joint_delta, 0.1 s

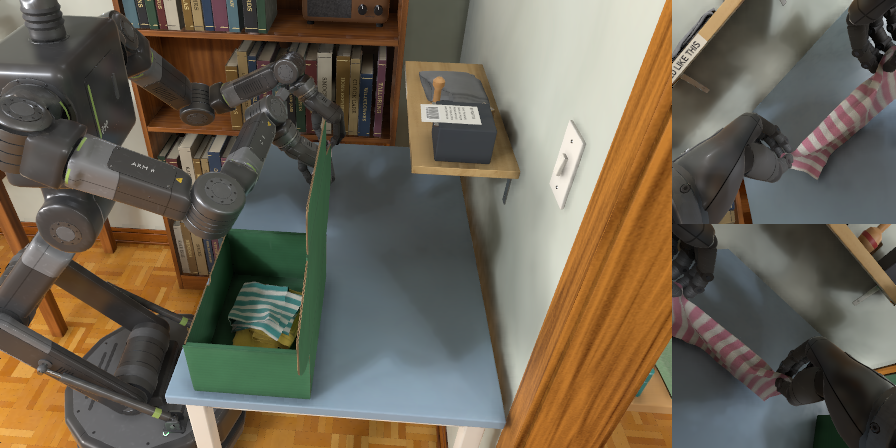R joints 64 1 -79 86 25 -90 77, 485 106 881, 1 0 -100, 100 2 1, 0, tips 16 43 122, 21 57 125, 4 58 124, -12 53 121, -27 55 110. L joints 25 33 -6 102 41 -81 -4, 512 304 882, 2 0 -100, -95 31 -2, 0, tips 17 -42 122, 21 -57 124, 4 -57 125, -12 -53 122, -28 -56 109. Torso joints 310. Base. Camera 526 -984 1623, 1 78 -62, 100 0 1

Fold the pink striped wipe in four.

R490502491515484496514500t500506498i500495498m500498499r500500500l500500500 L472502514517502513498501t500495498i500505498m500501500r500500500l500499500 B500500500
